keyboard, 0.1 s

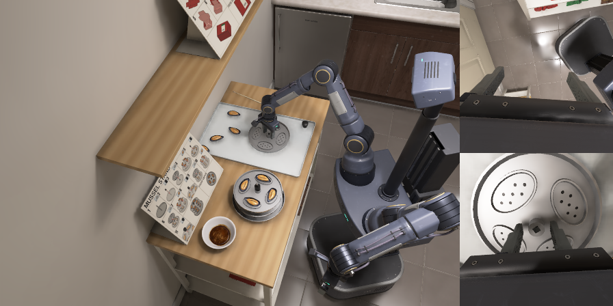R 62 1473 1172, 0 100 0, -64 0 77, 46. L 227 1322 382, -7 100 5, 57 0 82, 110. Base. Camera 1503, -8 81 58, 100 10 0

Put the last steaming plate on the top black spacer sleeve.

R> f1
